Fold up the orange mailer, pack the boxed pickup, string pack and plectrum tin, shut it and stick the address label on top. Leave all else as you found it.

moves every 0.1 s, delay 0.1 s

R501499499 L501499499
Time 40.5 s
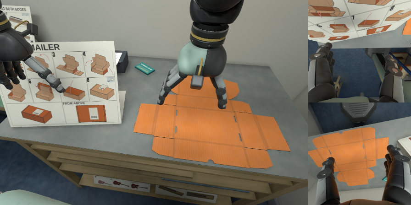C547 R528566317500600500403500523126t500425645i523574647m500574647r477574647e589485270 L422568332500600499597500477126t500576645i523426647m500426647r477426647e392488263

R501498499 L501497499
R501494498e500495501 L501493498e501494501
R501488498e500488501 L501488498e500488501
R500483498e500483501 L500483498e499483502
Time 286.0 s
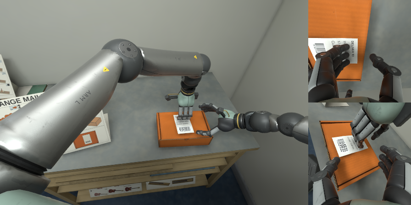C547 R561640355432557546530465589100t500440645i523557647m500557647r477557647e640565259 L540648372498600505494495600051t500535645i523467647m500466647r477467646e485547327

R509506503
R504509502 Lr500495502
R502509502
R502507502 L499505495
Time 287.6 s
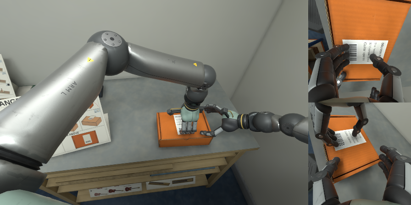C547 R566643357431556545530466589100t500440645i523557647m500557647r477557647e640566260 L541648353498600508494492599050t500535645i523467647m500467647r477466647e478544330

hold
hold
R502490500t500503501 L496488496m500499500
R504476499 L492471495r500491501
R507464496t500500501 L481462493502500501500m500501500r500503500
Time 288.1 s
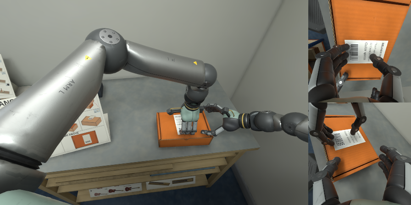C547 R566640356431557545530466589098t500442645i523557647m500557647r477557647e640566258 L540645351498600508494492600052t500535645i523467647m500465647r477459648e477542329

R513462491t500499500e509481485 L467464487502500501500m500502500r500508499e470470503
R518462489t500498500e509480482 L460465485502500500500r500508499e465463500
R522463489500500500500e509483481 L458467485502500500500r500505499e463464497
R524464489e507485479 L458468485502500501500
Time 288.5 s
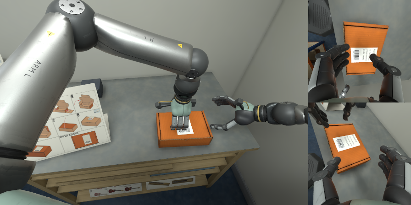C547 R573624353432557546530464589099t500441645i523557647m500557647r477557647e644558251 L527629347498599511494489599051t500535645i523467647m500466647r477465647e464529331

R523466491 L461470486502500501500e465474493
R513478494 L476481491r500501500e480482494
hold
hold
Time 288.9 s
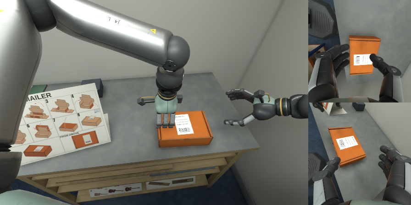C547 R582613350432557546530465589099t500441645i523557647m500557647r477557647e647553243 L514619342497599514494486599050t500535645i523467647m500467647r477466646e449517328

hold
hold
hold
R498498498
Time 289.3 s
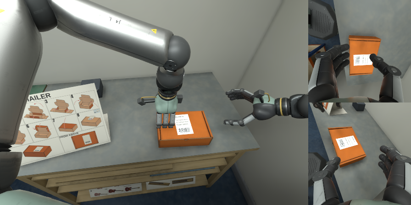C547 R581613350431557546530465589099t500441645i523557647m500557647r477557647e647552242 L514619342497599513494487599050t500535645i523467647m500467647r477467647e449517328

R498498498
hold
hold
hold
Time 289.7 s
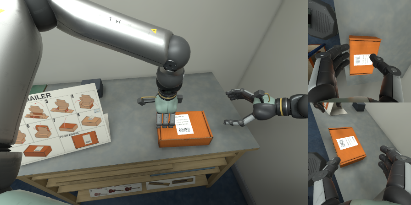C547 R581613350432557546530465589099t500441645i523557647m500557647r477557647e647552243 L514619342497599513494487599050t500535645i523467647m500467647r477467647e449517328

R498499499
hold
hold
hold
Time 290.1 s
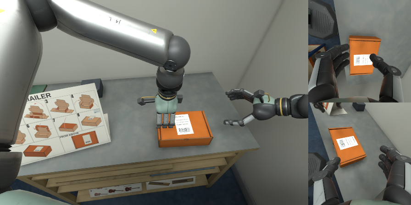C547 R581613350432557546530465589099t500441645i523557647m500557647r477557647e647552243 L514619342497599513494487599050t500535645i523467647m500467647r477467647e449517328

hold
hold
hold
hold
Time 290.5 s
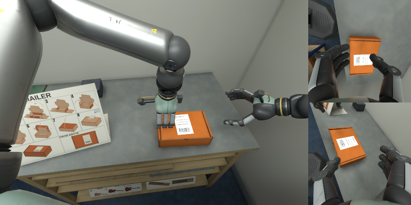C547 R581613350432557546530465589099t500441645i523557647m500557647r477557647e647552243 L514619342497599513494487599050t500535645i523467647m500467647r477467647e449517328

done
